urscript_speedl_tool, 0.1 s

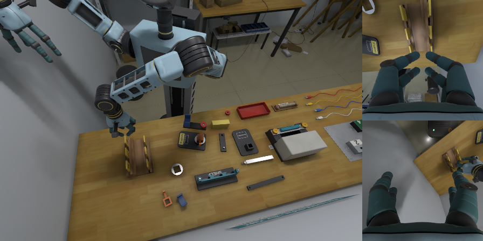R -463 337 484, 0 100 0, 93 0 -37, 112, tips 19 -66 131, 19 66 131, -19 66 131, -19 -66 131. L -236 641 357, 1 100 1, -99 1 -10, 10, tips 19 13 129, 19 -13 128, -19 -13 128, -19 13 128. Base. Camera 860, 1 84 54, 100 -1 0

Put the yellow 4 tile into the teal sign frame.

speedl(in_tool([0.000, -0.004, 0.001, 0.00, 0.00, 0.00]), a=5) # right
rq_move(0) # right
set_thumb([0.000, 0.000, 0.000]) # right
set_index([0.000, 0.000, 0.000]) # right
set_middle([0.000, 0.000, 0.000]) # right
set_ring([0.000, 0.000, 0.000]) # right
speedl(in_tool([-0.045, 0.062, 0.167, 0.00, -0.01, -0.27]), a=5) # left
rq_move(200) # left
set_thumb([0.000, 0.000, 0.000]) # left
set_index([0.000, 0.000, 0.000]) # left
set_middle([0.000, 0.000, 0.000]) # left
set_ring([0.000, 0.000, 0.000]) # left
set_base([0.000, 0.000, 0.00])
